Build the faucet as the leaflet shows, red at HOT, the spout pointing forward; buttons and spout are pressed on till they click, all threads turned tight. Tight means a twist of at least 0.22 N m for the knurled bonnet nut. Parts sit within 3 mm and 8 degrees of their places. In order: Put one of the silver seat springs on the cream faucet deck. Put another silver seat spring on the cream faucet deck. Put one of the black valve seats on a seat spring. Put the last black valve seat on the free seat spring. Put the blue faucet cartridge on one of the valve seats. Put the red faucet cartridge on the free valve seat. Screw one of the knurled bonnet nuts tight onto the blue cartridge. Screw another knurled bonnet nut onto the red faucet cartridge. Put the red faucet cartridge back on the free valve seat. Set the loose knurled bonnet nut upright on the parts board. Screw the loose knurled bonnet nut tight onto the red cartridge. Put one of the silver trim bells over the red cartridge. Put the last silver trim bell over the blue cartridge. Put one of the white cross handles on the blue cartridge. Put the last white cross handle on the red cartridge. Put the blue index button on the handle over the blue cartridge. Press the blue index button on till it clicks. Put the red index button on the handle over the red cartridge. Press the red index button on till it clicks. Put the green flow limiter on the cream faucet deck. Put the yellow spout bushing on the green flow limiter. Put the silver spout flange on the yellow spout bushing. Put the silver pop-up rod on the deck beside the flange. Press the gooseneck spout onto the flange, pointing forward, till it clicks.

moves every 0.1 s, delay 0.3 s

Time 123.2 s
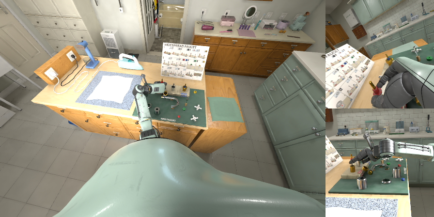C556 R497664425523546586596503473011t520535649i521575650m508554576r486552568e479646300

R499503500500504500500
R500503500
hold
hold
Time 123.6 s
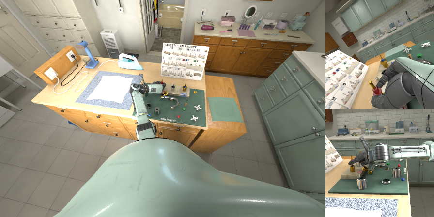C556 R497665425534544583592502462011t520535649i521575650m508554576r486552568e476641306

hold
R501501500
R501503500
R500504500
R500504500
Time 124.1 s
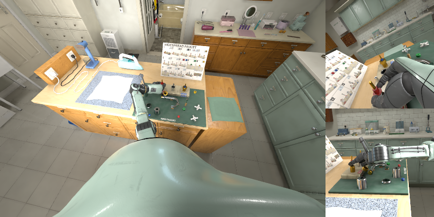C556 R497666425534544583592503461011t520535649i521575650m508554576r486552568e476641306

R500503500
R500503500
R500503500
R500503500
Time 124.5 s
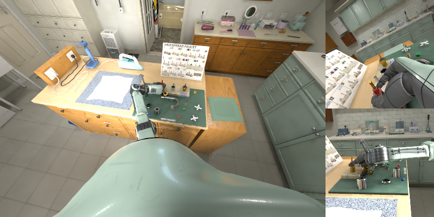C556 R497667425534544583592503461011t520535649i521575650m508554576r486552568e476641306

R500502500
hold
hold
R500501500t501506498i501494498
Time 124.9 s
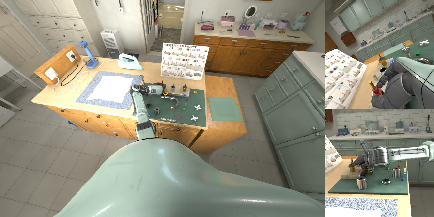C556 R497669425534544583592502461011t520535649i521575650m508554576r486552568e476641307

Rt501500500i500499500
Rt500499500i500501500
hold
Rt500499500i500501500
R500498499i500501500
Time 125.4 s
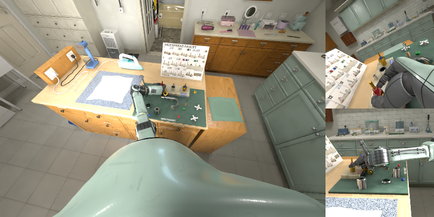C556 R497669425534544583592503462013t521534649i521576651m508554576r486552568e476641307

R499494496498499500500t499495500i499505500m500500501r500500501
R499490492495498500500t499492500i498509499m500499506r500498505
R500488489491497501500t499490500i498511499m500500507r501497508
R502488488487497502500m499500507r501497508
